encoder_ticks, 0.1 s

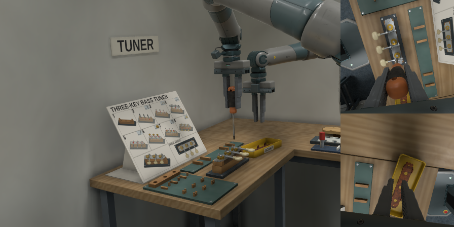R joints 82 73 -89 121 -96 85 -34, 475 -414 127, 0 0 -100, -99 14 0, 18. L joints 119 -10 -117 89 124 -62 159, 509 -168 233, 0 0 -100, 97 -24 0, 33. Torso joints 788. Base. Camera 67 1153 475, 47 -86 -19, -88 -46 -6
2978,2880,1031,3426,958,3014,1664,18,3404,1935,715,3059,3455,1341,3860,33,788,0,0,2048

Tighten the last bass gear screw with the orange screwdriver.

2978,2880,1031,3426,958,3014,1664,18,3405,1935,715,3060,3455,1341,3860,23,788,0,0,2048
